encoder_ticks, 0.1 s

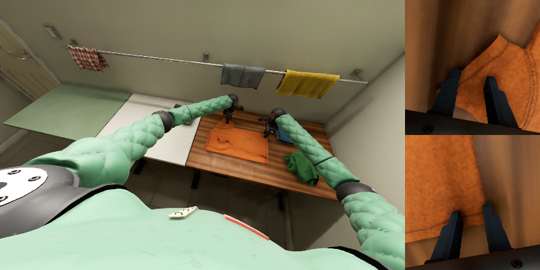R joints 37 35 -48 81 48 -87 -59, 821 -294 15, 0 0 -100, 100 0 0, 26. L joints 54 12 -70 61 54 -81 -45, 893 -5 15, 1 0 -100, -100 0 -1, 31. Torso joints 856. Base. Camera 139 14 825, 57 14 -81, 24 -97 0
2473,2442,1499,2971,2599,1054,1378,26,2663,2190,1251,2746,2658,1127,1539,31,856,0,0,2048

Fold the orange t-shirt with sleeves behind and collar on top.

2473,2441,1498,2967,2598,1056,1376,27,2664,2185,1251,2734,2661,1125,1533,31,856,0,0,2048
